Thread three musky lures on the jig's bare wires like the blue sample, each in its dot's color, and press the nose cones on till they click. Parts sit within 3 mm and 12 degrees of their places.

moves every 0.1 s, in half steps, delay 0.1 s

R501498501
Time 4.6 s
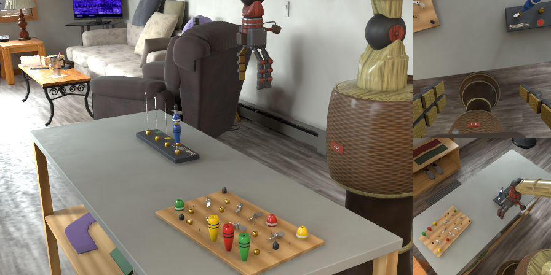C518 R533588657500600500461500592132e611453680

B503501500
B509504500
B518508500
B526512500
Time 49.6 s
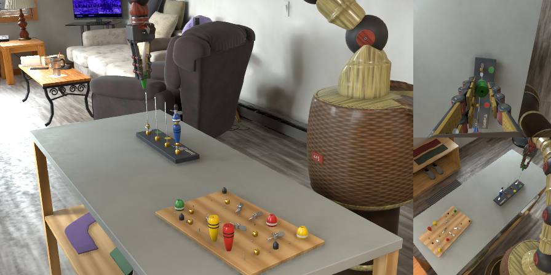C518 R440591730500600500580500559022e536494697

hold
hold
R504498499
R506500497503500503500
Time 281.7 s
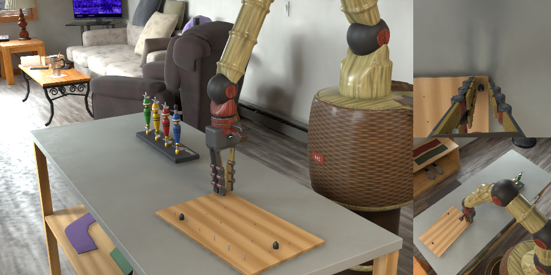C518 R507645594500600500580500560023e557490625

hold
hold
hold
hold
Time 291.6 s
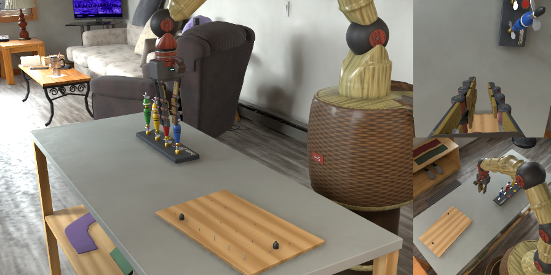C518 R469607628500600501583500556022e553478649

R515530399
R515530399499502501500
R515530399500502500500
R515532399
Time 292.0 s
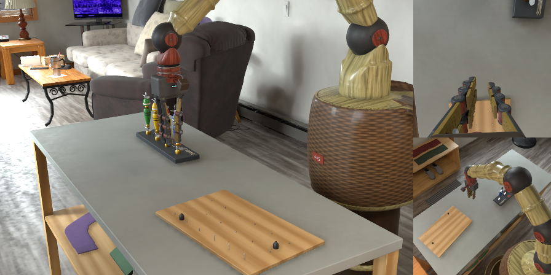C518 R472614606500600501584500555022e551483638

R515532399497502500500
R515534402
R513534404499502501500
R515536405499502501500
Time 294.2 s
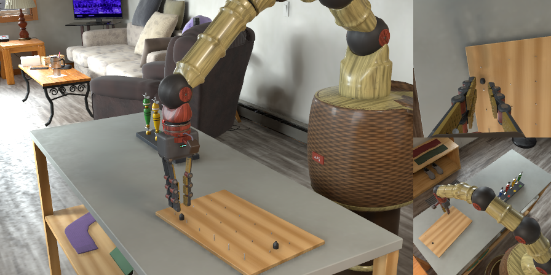C518 R478637554500600500586500551022e548508608

R503536506
R503540506
R501528504
R501512504
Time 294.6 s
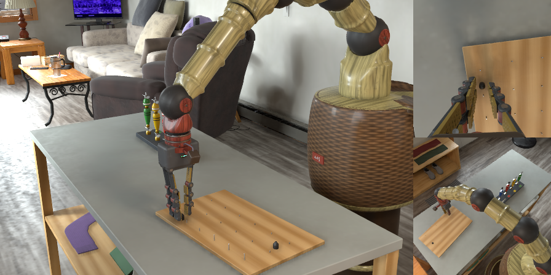C518 R478644554500600500586500551022e546512607

hold
hold
R503496503500500500477
hold
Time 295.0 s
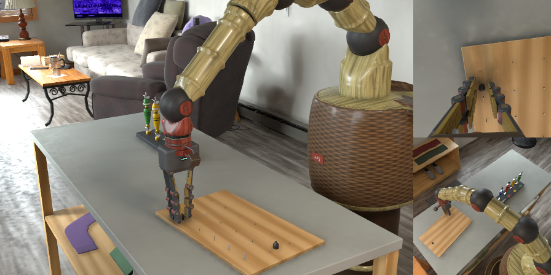C518 R479645554500600500586500551022e546513607

hold
hold
hold
hold
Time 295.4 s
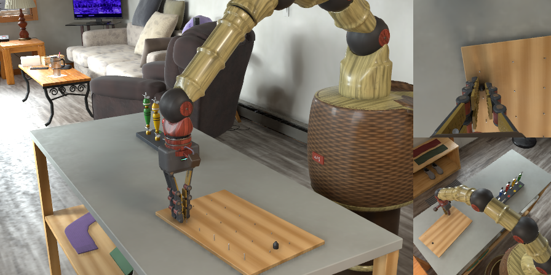C518 R479645554500600500586500551011e546513607

hold
hold
hold
hold
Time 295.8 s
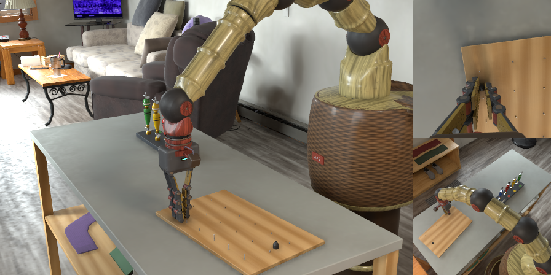C518 R479645554500600500586500551010e546513607

R500476506
R500456511
R496442533
R492446559
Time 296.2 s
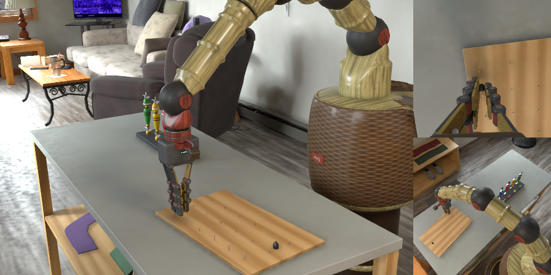C518 R478640556499600500586501551010e547510608

R485450581499498499500
R484454593
R484456596501498499500
R485458598
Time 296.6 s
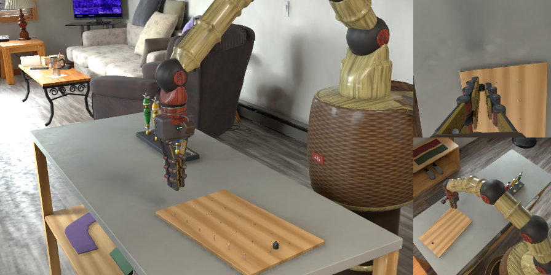C518 R475630573500600499585501552010e547499618

R485462598503498500500
R484464599501498499500
R482464601501498499500
R484464602501498499500
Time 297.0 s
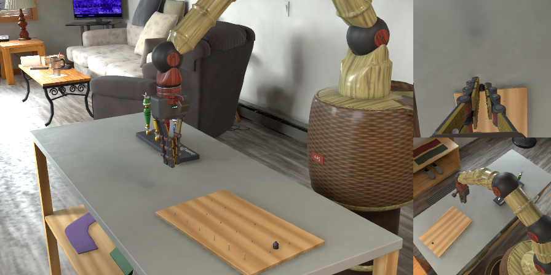C518 R472622594500600499585500553010e548491630

R484466602
R484466602501498501500
R482466601501496501500
R482468601
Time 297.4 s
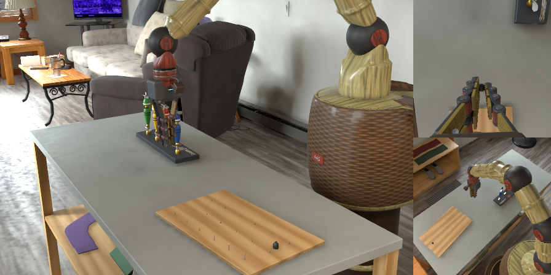C518 R468616616500600499584501555010e548485642

R482468601
R484470602501498499500
R484468602
R482468601
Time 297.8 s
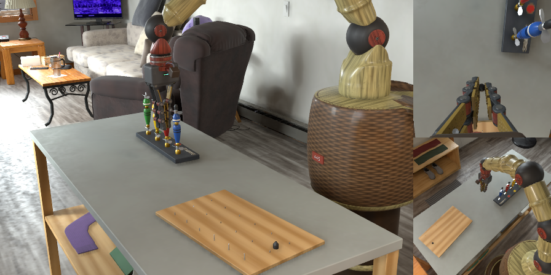C518 R464609638500600499583500556010e549481653

R484470599501498501500
R485472601
R485472601
R485472601501498499500
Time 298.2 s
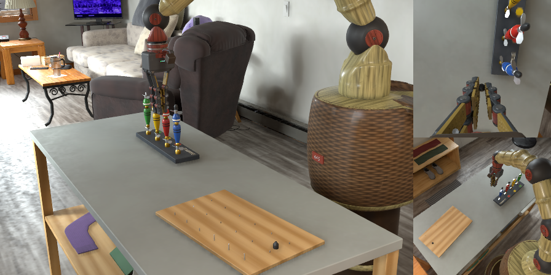C518 R460603660500600499582501557010e549479663

R484474599
R484476599503498500500
R485478601501498501500
R485478601501498501500
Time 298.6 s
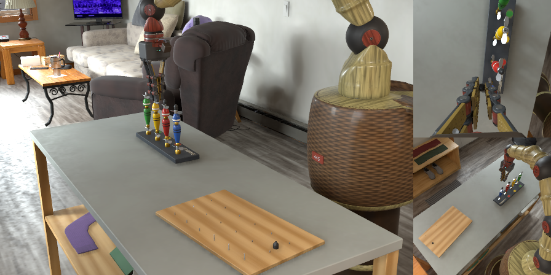C518 R455599682500600500581500558010e548479673

R485484598
R486490591
R488498575501498501500
R492504559
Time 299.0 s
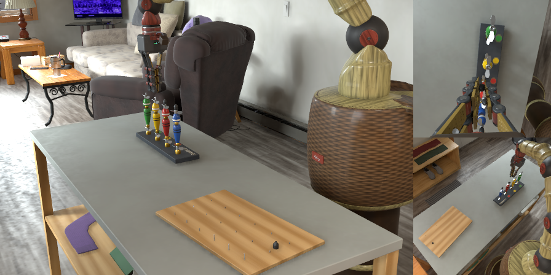C518 R452596703500600499581500559010e545482683

R499512535
R500512517
R501508504
hold
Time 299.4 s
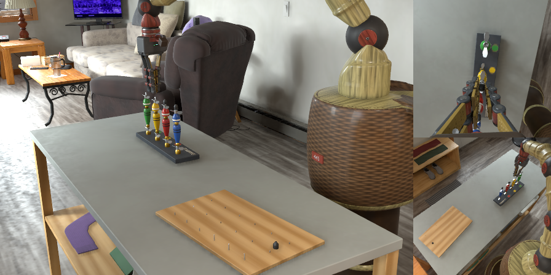C518 R451599710500600500580500560010e543485687

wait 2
R504496499
hold
R506496494
hold
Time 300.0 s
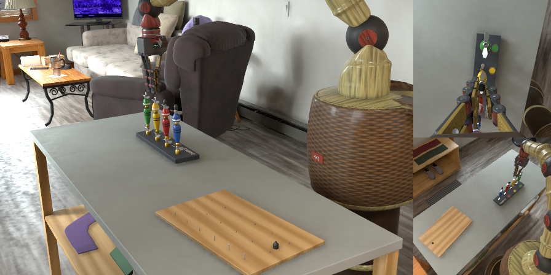C518 R451600710500600500580500560010e543486687

hold
hold
hold
R504498499
R504502499
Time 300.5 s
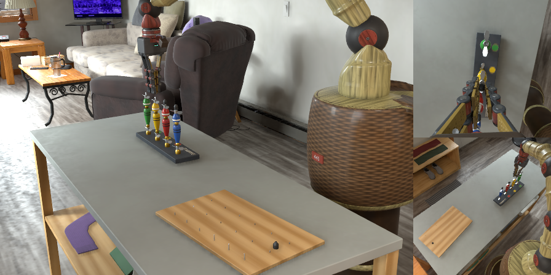C518 R451600709500600500580500560010e544485687

R504506499
R501508499
R501508499
R503506500
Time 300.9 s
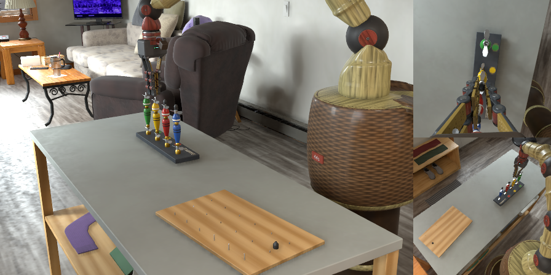C518 R451602709500600500580500560010e543486687

R504506499
R504504499
hold
hold
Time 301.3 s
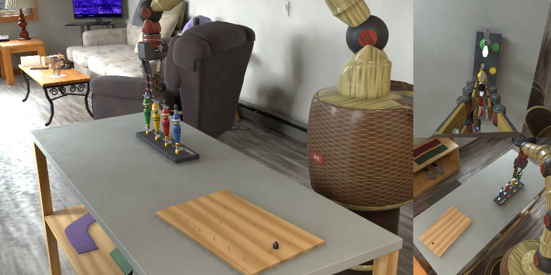C518 R451604709500600500580500560010e542487687

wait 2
R503504500
R503510500
R504512499
R503512497
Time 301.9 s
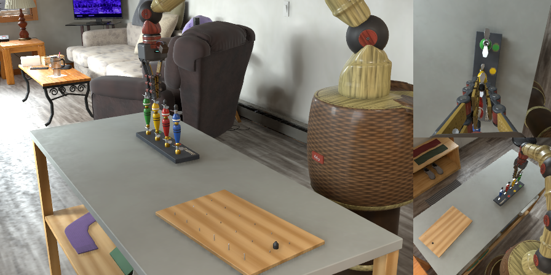C518 R451605709500600500580500560010e542488688

R503516497
hold
R503518497
hold
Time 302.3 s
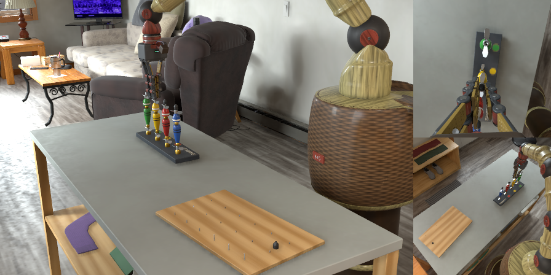C518 R451605709499600500580500559010e542488688

hold
R504504499
R504494499
R504490499
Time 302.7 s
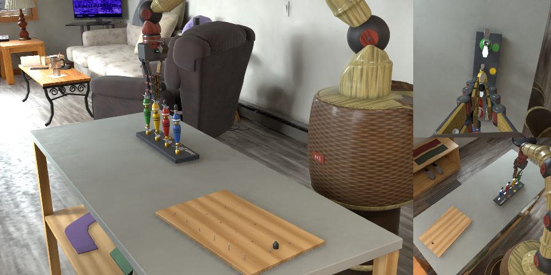C518 R451605709500600500580500559010e541488688

R504488499500500500500
hold
hold
R503492497
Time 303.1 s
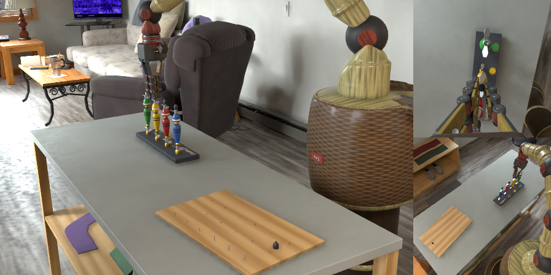C518 R451605709500600500580500559010e542487687

R503496497500500500513
R503498497
hold
hold
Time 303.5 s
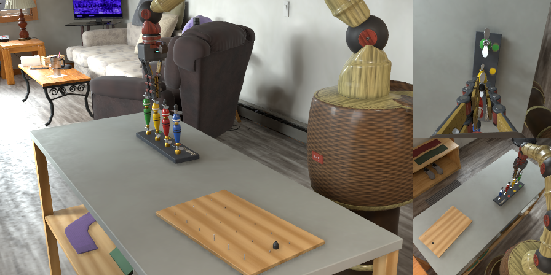C518 R451605709500600500580500559010e542487687

hold
R503498500
hold
hold
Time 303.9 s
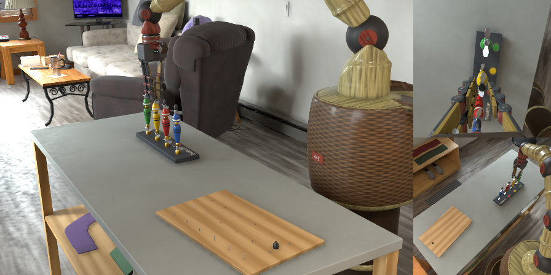C518 R451605709500600500580500559023e542488687

hold
hold
R506474497500498500500
R507452493500496500500
R514446472501490501500
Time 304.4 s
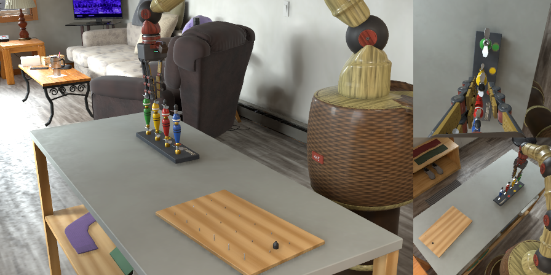C518 R451604709501600500580500560023e542487687

R526458445500482500500
R536472418500476500500
R540484405500474500500
R543496399500472500500
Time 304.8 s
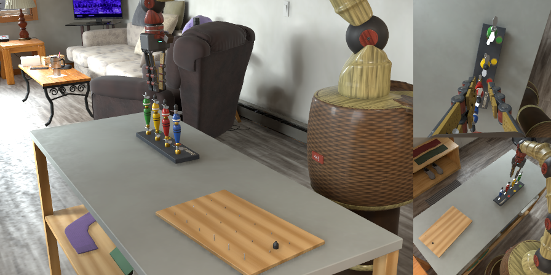C518 R456595699500600500572500569023e549479681

R545502401499472499500
R546504402499474499500
R546508402499474499500
R545510401499472499500
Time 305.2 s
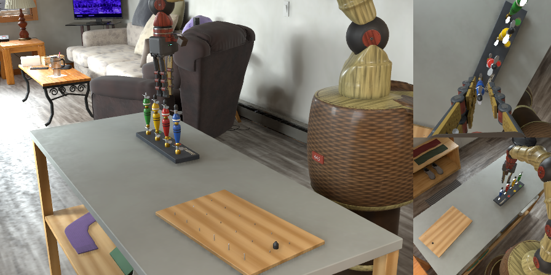C518 R465596677500600501557500582023e555473672

R545512401499472499500
R545512401497472500500
R543514402497474500500
R543514402500474500500
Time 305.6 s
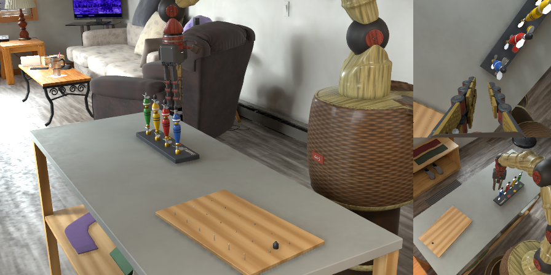C518 R474599656500600500538500592023e560470662

R546516402500472500500
R543516402497472500500
R545518404497474500500
R543518405499474499500
